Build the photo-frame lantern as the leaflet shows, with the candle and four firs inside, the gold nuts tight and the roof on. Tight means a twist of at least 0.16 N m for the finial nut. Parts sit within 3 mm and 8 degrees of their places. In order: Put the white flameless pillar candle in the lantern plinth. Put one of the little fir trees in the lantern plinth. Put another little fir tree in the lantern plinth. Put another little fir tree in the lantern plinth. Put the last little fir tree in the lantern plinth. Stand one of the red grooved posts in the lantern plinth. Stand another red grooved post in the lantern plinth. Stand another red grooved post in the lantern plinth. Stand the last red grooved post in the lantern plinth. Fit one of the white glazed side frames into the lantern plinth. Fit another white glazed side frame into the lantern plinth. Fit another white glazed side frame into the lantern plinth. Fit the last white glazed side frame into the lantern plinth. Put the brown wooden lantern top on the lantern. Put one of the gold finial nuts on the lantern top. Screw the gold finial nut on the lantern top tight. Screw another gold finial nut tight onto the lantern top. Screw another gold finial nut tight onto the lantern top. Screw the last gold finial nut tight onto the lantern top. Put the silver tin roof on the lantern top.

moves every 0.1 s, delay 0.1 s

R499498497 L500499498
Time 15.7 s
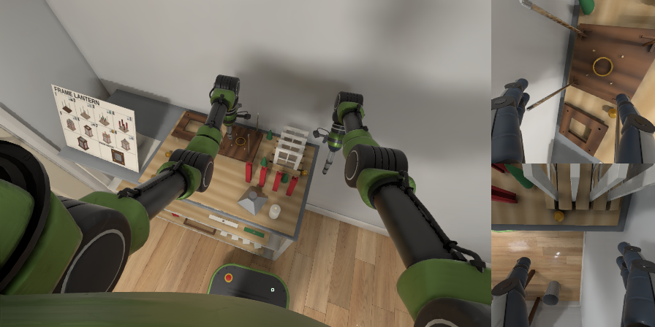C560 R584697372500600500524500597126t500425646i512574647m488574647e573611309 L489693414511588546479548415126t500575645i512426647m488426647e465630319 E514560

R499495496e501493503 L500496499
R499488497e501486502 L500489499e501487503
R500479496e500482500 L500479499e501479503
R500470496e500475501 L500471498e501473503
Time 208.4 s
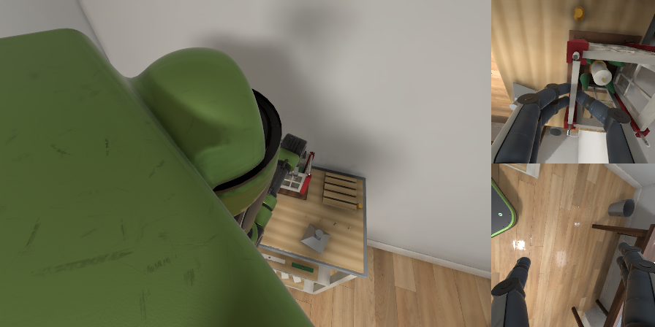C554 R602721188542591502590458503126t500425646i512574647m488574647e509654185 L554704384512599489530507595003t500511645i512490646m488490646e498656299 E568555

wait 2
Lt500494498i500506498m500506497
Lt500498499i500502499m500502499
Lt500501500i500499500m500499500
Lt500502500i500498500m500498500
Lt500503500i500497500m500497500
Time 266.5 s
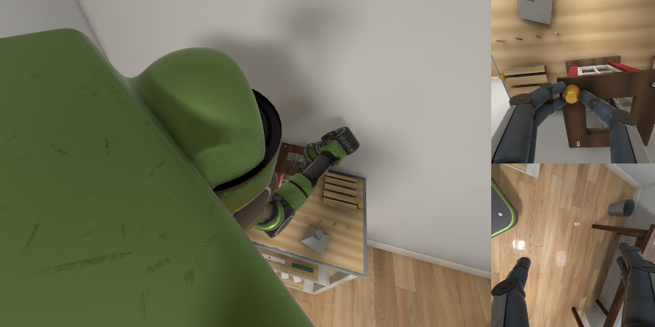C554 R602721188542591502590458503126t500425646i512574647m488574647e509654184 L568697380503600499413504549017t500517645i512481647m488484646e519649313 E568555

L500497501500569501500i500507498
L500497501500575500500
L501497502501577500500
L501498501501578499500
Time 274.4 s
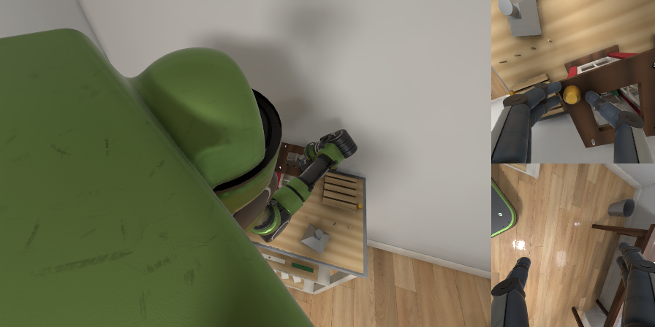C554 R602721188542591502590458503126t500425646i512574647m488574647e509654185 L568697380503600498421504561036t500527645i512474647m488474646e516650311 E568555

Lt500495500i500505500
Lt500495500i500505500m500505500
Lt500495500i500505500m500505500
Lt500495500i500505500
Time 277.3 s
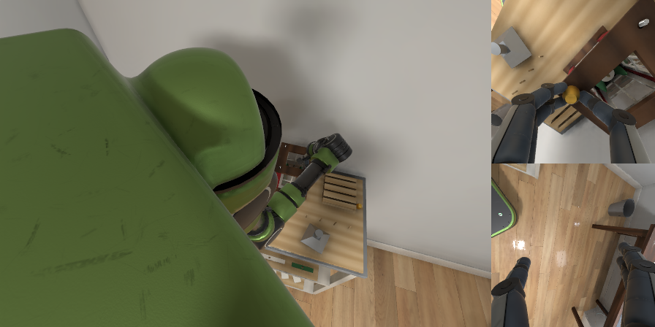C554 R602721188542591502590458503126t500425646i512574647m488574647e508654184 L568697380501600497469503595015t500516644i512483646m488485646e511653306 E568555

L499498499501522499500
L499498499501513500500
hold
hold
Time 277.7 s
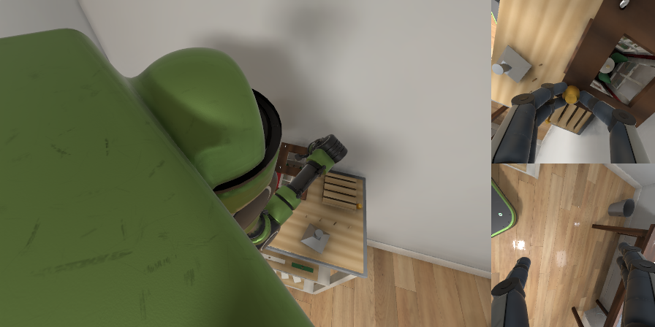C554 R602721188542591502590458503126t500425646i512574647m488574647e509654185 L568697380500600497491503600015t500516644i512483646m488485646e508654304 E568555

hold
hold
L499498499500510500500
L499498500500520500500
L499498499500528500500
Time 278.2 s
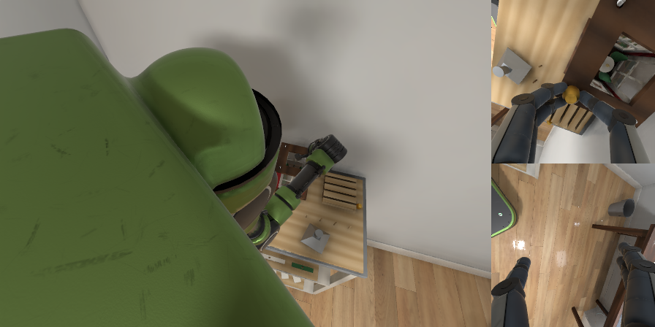C554 R602721188542591502590458503126t500425646i512574647m488574647e508654184 L568697380500600497496503600015t500516644i512483646m488485646e508654304 E568555

L499498499500529499500
L499498499501522499500
hold
hold
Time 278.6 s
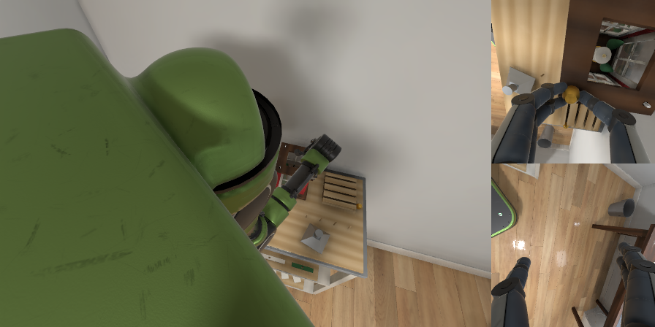C554 R602721188542591502590458503126t500425646i512574647m488574647e509654185 L568697380499600497523503597015t500516644i512483646m488485646e506654303 E568555

L499498500500502500500
hold
hold
hold
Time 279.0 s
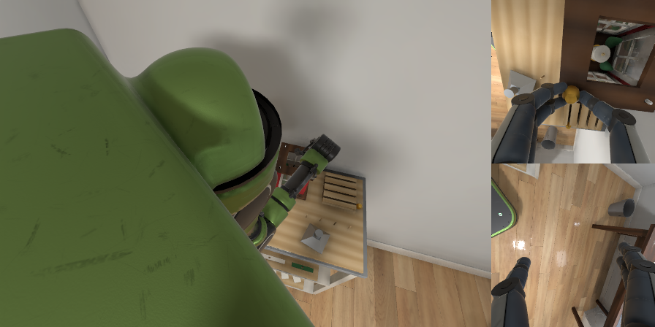C554 R602721188542591502590458503126t500425646i512574647m488574647e509654185 L568697380499600497526503597015t500516644i512483646m488485646e505654303 E568555

L499498500500508500500t500479490m500518492
L499498500500516500500
L499498500501522499500
L499498499501524499500
L499498499501518499500
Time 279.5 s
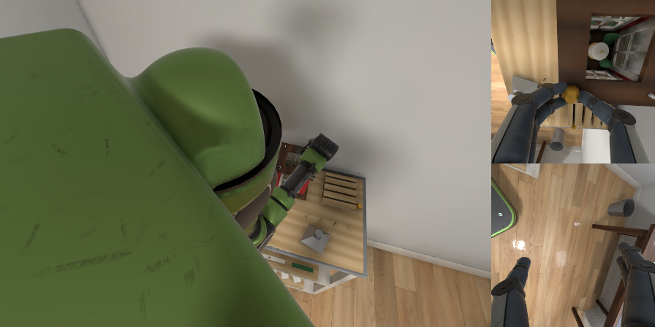C554 R602721188542591502590458503126t500425646i512574647m488574647e509654185 L568697380498600497537504593014t500516644i512483646m488485646e505655302 E568555

hold
hold
hold
L499498500500501500500
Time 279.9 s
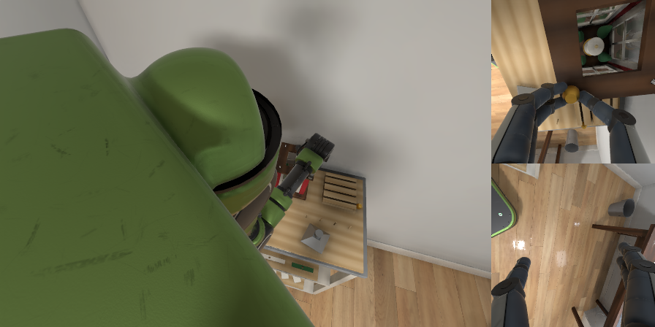C554 R602721188542591502590458503126t500425646i512574647m488574647e509654185 L568697380498600498551503586014t500516644i512483646m488485646e504655302 E568555

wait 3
Lt500489496i500511497m500509497
Lt500501500i500501500m500501500
Lt500502500i500499500m500499500
Lt500503500i500498500m500497500
Lt500503499i500497499m500496499
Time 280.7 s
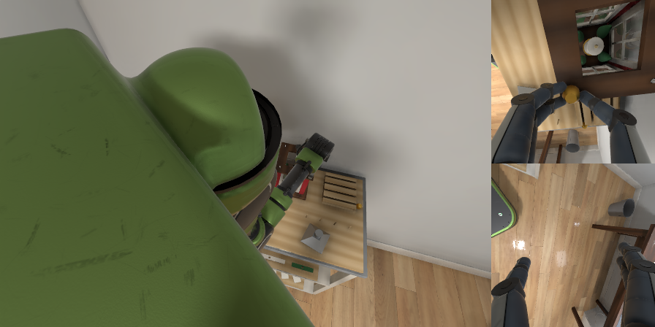C554 R602721188542591502590458503126t500425646i512574647m488574647e509654185 L568697380498600497552503586018t500518645i512481647m488483646e504655302 E568555

Lt500508500i500493499m500492499
L499500499i500493500m500492500
Lt500506501i500495500
Lm500497501
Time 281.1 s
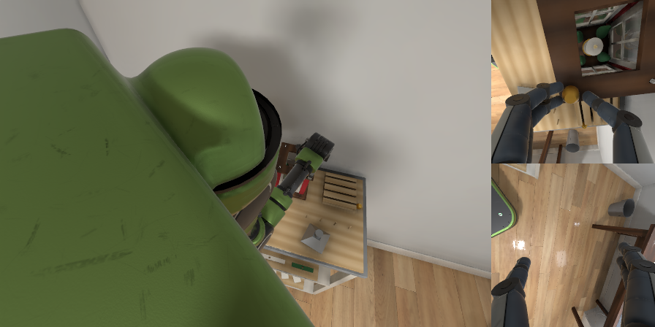C554 R602721188542591502590458503126t500425646i512574647m488574647e509654185 L569697380498600498552503585030t500524645i512476646m488476646e504655302 E568555

hold
L499499499500490500500
L499498501500472500500m500501500
L498498501500455500500
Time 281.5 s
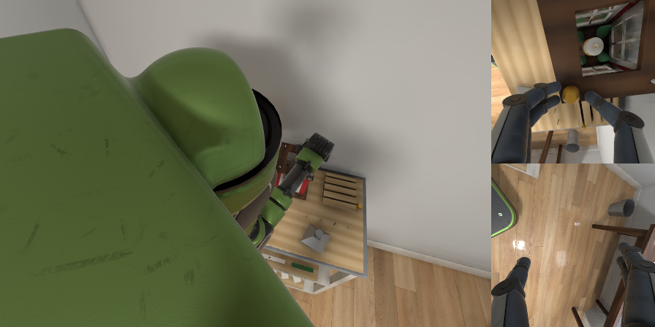C554 R602721188542591502590458503126t500425646i512574647m488574647e509654185 L568697380498600497551503586036t500526645i512474647m488473647e504655302 E568555

L498498501500444500500
L498498500500440500500
L498499500500438500500
L498498499501438500500
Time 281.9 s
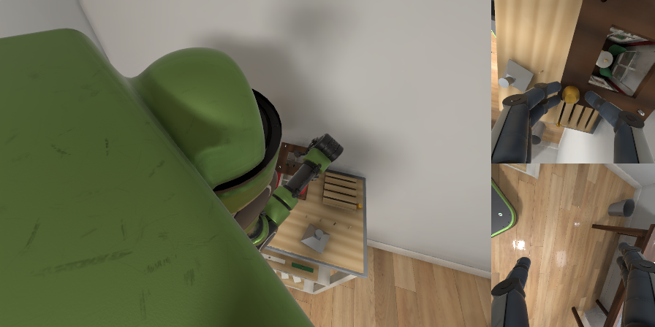C554 R602721188542591502590458503126t500425646i512574647m488574647e509654185 L568697380500600496501504600035t500526645i512474647m488474647e508654304 E568555

L497499499501438501500
L498499498501438501500
L499500498500438501500
L499500498500448501500t500496500i500505500m500505500
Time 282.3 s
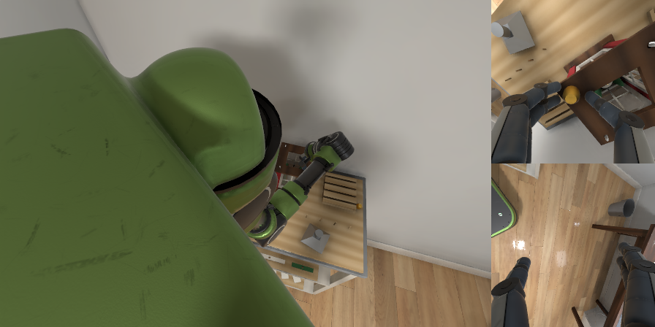C554 R602721188542591502590458503126t500425646i512574647m488574647e509654185 L567697380503600497438504579035t500526645i512474647m488474647e514651309 E568555

L499499499500466501500
L499499499t500496500i500505500m500505500
Lt500496500i500505500m500505500
Lt500496500i500505500m500505500
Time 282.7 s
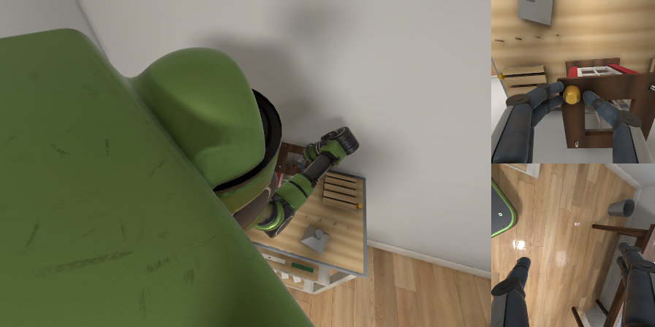C554 R602721188542591502590458503126t500425646i512574647m488574647e509654184 L567697380503600499410503543028t500523645i512478647m488478647e519649313 E568555

Lt500496500i500505500m500505500
Lt500496500i500505500m500505500
Lt500496500i500501500m500501500
L499499500500506500500t500492497i500506497m500507497
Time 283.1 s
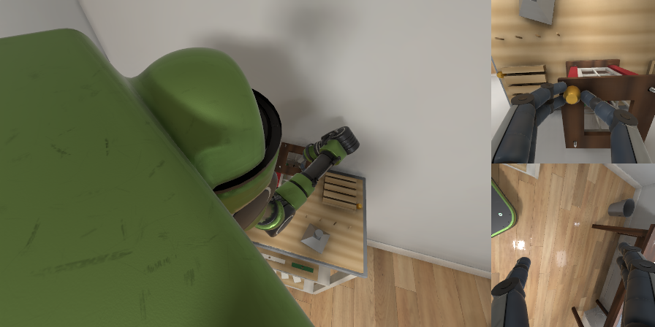C554 R602721188542591502590458503126t500425646i512574647m488574647e509654185 L567697380503600499409503542019t500519646i512482647m488483647e519649314 E568555

L498499500500515500500t500484493i500513495m500513495
L499499500500524500500t500477488i500519492m500519492
L499499500500529500500t500479489
L499499499500526500500t500482491i500518493m500517493
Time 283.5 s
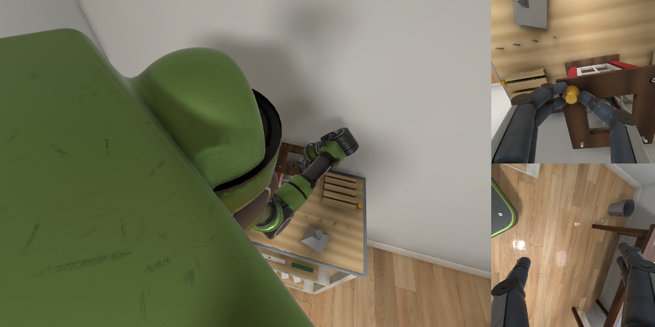C554 R602721188542591502590458503126t500425646i512574647m488574647e509654184 L567697380502600498417503556015t500516644i512483646m488484646e518649312 E568555

Lt500480490i500520492m500518492
L499498499500509500500t500480491
hold
Lm500518493
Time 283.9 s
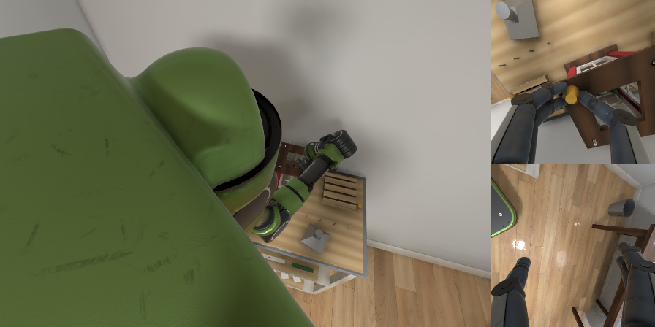C554 R602721188542591502590458503126t500425646i512574647m488574647e508654184 L567697380502600497429503570015t500516644i512483646m488485646e516651310 E568555

hold
L499498499501502500500
L499498499501510499500
L499498499501519499500
L499498499500527500500
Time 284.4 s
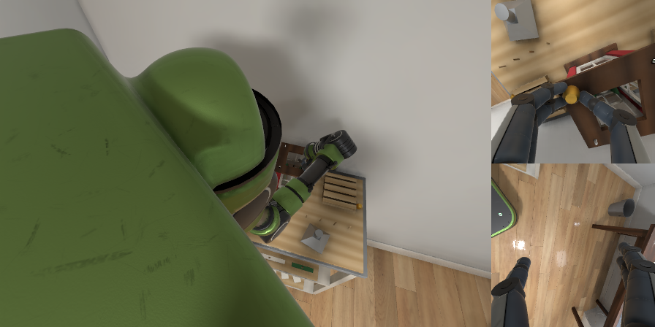C554 R602721188542591502590458503126t500425646i512574647m488574647e508654184 L567697380502600497431503572015t500516644i512483646m488485646e515651310 E568555

L499499499500529500500
L499499499500523500500
hold
hold
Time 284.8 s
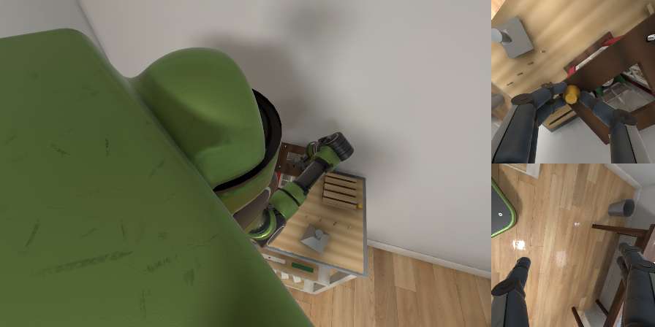C554 R602721188542591502590458503126t500425646i512574647m488574647e509654184 L568697380502600497453504588014t500516644i512483646m488485646e512652307 E568555

hold
hold
hold
L499498499501508500500
L499498500501514500500
